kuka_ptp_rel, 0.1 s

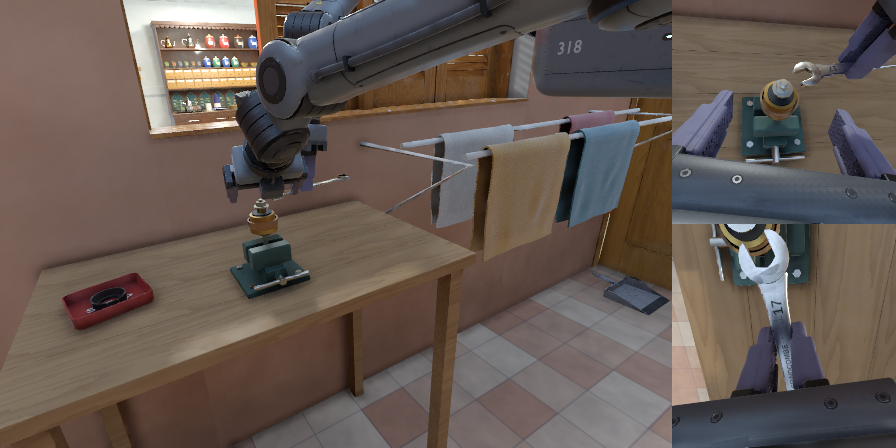R joints -34 117 13 123 -51 2 -58, 396 -400 175, 14 4 -99, 24 -97 0, 18. L joints 83 -7 -103 61 -24 22 -107, 503 -294 206, -9 -81 -57, -99 11 0, 94. Torso joints 449. Base. Camera 639 305 370, -38 -85 -36, -90 42 -4

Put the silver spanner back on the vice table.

R: PTP_REL {A1 4.13, A2 -3.07, A3 -3.21, A4 1.51, A5 -2.42, A6 -1.97, A7 3.58}
R: GRIP(7.7)
L: GRIP(94.0)
